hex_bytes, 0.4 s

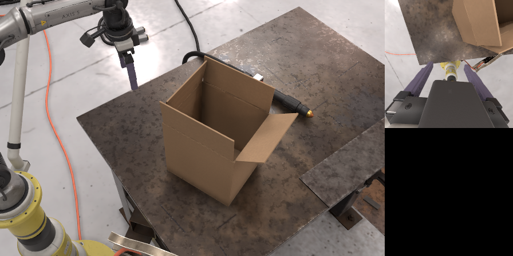R -176 767 773, 2 100 0, 39 -1 -92, 80. Camera 1127, 0 79 61, 100 1 0

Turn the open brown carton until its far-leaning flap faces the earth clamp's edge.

8AE9666E87FC827481000
